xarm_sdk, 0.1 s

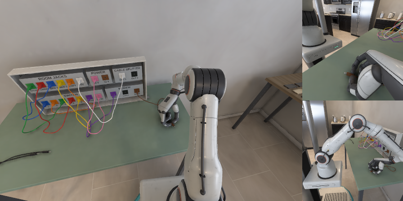R 467 -25 -3, -46 -18 -87, -38 93 1, 0, tips 25 54 152, 31 81 154, 9 61 97, -14 57 87, -30 57 78. Base. Camera 23 148 660, 71 -7 -70, -10 -100 0
arm.set_servo_cartesian([466.9, -24.8, -3.3, 179.5, -29.9, -157.5])
arm.set_gripper_position(0)
arm.move_thumb(24.9, 53.8, 152.1)
arm.move_index(30.7, 81.2, 153.8)
arm.move_middle(9.1, 60.9, 97.3)
arm.move_ring(-13.6, 56.9, 87.1)
arm.move_little(-29.7, 56.9, 78.3)
base.move(0.0, 0.0, 0.0)

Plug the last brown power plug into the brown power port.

arm.set_servo_cartesian([467.0, -24.8, -3.6, 179.5, -29.9, -157.4])
arm.move_thumb(26.9, 61.4, 148.9)
arm.move_index(28.0, 72.7, 150.2)
arm.move_middle(9.1, 60.9, 93.4)
arm.move_ring(-14.1, 58.0, 83.1)
arm.move_little(-29.7, 57.9, 75.3)
base.move(0.0, 0.1, 0.0)
